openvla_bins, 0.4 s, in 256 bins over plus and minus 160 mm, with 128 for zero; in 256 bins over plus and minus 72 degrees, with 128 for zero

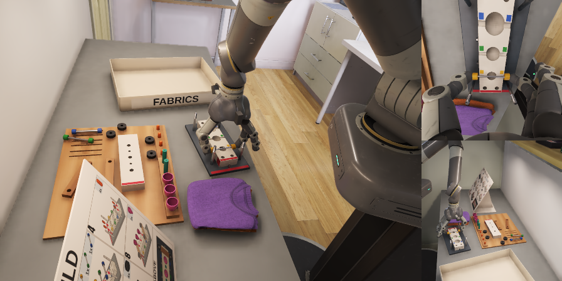R 38 12 854, -9 76 64, 93 -17 33, 78, tips 0 -53 176, 30 98 175, 0 49 178, -30 94 177. Camera 588, 14 -77 -62

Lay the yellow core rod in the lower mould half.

128 129 128 128 128 128 139 128 115 130 128 128 128 128 146 130 128 128 128
